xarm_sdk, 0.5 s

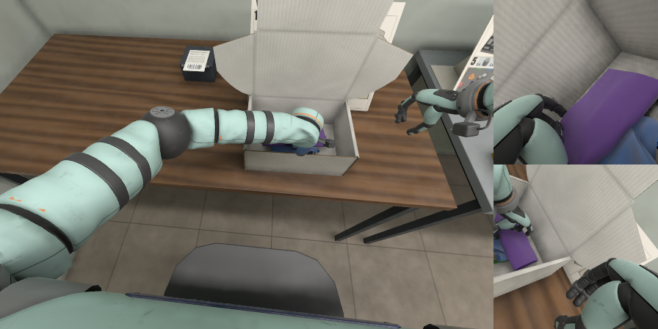R 466 -318 188, 0 0 -100, 92 38 0, 22, tips 13 22 104, 18 57 105, 4 57 105. L 533 -97 16, 2 0 -100, -100 0 -2, 43, tips 14 -5 97, 12 -84 100, 6 -37 53. Base. Head 6 54. Camera 129 5 568, 47 6 -88, 10 -100 -1
right.set_servo_cartesian([466.0, -317.5, 187.8, -179.8, -0.1, 112.3])
right.set_gripper_position(234)
right.move_thumb(12.9, 22.0, 104.5)
right.move_index(17.9, 56.8, 105.2)
right.move_middle(4.0, 56.8, 105.2)
left.set_servo_cartesian([532.7, -97.5, 16.5, -179.0, 0.3, -89.9])
left.set_gripper_position(452)
left.move_thumb(13.9, -5.5, 96.8)
left.move_index(12.2, -84.5, 99.7)
left.move_middle(5.7, -37.4, 53.1)
base.move(0.0, 0.0, 0.0)
head.move(5.6, 54.4)

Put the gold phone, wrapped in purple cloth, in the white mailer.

right.set_gripper_position(233)
right.move_thumb(12.8, 21.7, 104.1)
right.move_middle(3.9, 57.4, 104.6)
left.set_servo_cartesian([533.9, -97.6, 20.6, -179.0, 0.3, -89.9])
left.set_gripper_position(637)
left.move_thumb(15.6, 11.7, 102.6)
left.move_index(13.3, -89.6, 103.7)
left.move_middle(5.7, -36.3, 61.9)
base.move(0.0, 0.1, 0.0)
